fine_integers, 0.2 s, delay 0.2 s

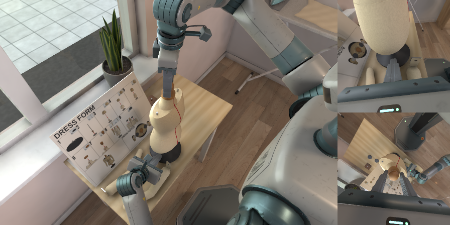R 471 3 430, 0 0 -100, -51 86 0, 45. L 458 67 29, 13 -75 -65, -99 -17 0, 0. Base. Camera 194 383 948, 34 -48 -81, -79 -62 4
47058,276,43008,-8247,30306,54,4471,45845,6661,2917,18687,-15768,8699,0,0,0,0

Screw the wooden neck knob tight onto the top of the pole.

47073,266,42965,-8796,30166,24,741,45855,6645,2133,18808,-15819,8538,3,-1,10,-1
